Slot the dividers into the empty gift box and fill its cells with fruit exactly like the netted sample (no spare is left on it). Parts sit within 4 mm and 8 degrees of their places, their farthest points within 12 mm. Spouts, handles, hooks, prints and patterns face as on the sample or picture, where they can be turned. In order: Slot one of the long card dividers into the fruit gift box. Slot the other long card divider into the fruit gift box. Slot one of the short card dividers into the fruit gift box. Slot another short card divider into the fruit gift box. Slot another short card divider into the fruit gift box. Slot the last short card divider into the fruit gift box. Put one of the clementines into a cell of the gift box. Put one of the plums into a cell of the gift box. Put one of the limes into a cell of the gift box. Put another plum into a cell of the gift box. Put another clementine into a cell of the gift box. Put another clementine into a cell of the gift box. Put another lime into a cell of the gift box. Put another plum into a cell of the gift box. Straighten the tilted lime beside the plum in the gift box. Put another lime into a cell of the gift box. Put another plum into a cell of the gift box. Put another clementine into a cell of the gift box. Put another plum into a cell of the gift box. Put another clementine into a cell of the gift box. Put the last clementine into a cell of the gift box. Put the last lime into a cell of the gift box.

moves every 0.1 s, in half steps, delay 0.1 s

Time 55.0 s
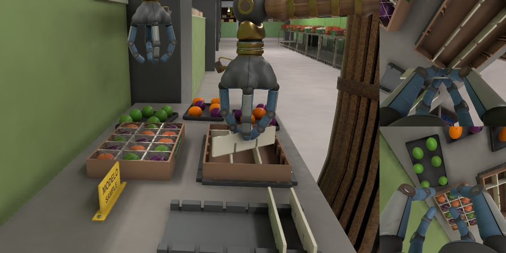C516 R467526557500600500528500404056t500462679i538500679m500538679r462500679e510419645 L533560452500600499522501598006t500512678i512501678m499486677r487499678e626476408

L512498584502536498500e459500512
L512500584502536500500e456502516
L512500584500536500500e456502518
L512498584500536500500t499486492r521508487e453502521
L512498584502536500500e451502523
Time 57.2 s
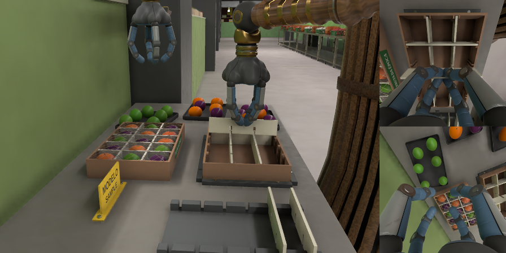C516 R467526557500600500528500404056t500462679i538500679m500538679r462500679e510419645 L538565496500600500577500564006t500512678i512501678m499486677r487499678e605477418

L500506500500500492500
L502510500500500492500
L502510500
L502508500500500498500
L502506498500500500500
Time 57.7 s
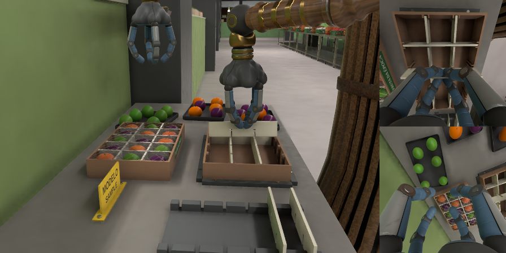C516 R467526557500600500528500404056t500462679i538500679m500538679r462500679e510419645 L538567496505600499577497564007t500512678i512501678m500486677r487499678e603478420

L500506500500500502500
L500506500t499485491r521511486
L502508498501500504500
L504514499
L504522499
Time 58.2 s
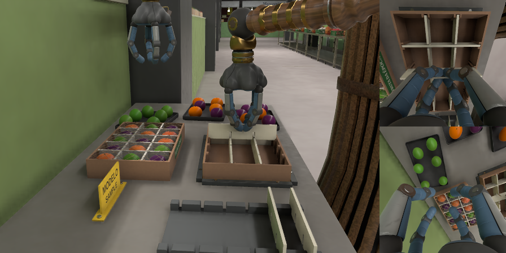C516 R467526557500600500528500404056t500462679i538500679m500538679r462500679e510419645 L537569496503600499577498564007t500513678i512501678m499487677r487499678e604478421

L504528499500500502500t499485491
L504532499t499485491e496504507
L502532498t499485491m506515491
L500526498t499485491
L502518498t499485491m507515491
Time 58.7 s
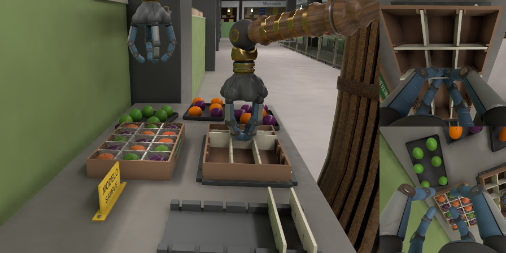C516 R467526557500600500528500404056t500462679i538500679m500538679r462500679e510419645 L538577496502600499577499564007t500513678i512501678m499487677r487499678e604480422

L502510498t499485491
Lt499485491
Lt499485491
Lt499485491
Lt499488493i485496491m504511493r516504490
Lt500496498i495499497m502504498r506503497
Lt500501500i501500500m500499500r499500500
Lt500502500i501500500m500499500r499501500
Lt500502500i502500500m501498500r498501500
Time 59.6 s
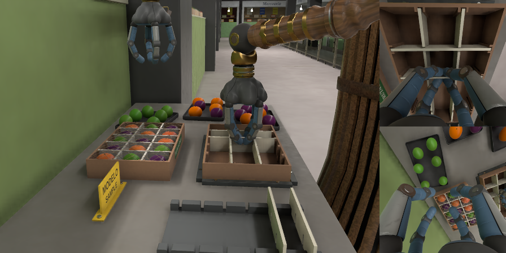C516 R467526557500600500528500404056t500462679i538500679m500538679r462500679e510419645 L538579496502600499577499564009t500514679i513501678m499485678r486498679e605480423

Lt500502500i502500500m501498500r498501500
Lt500504500i504499500m501496500r496501500
Lt500504500i504499500m501496500r496501500
Lm500498500
Li502500500m500499500
Lr498501500
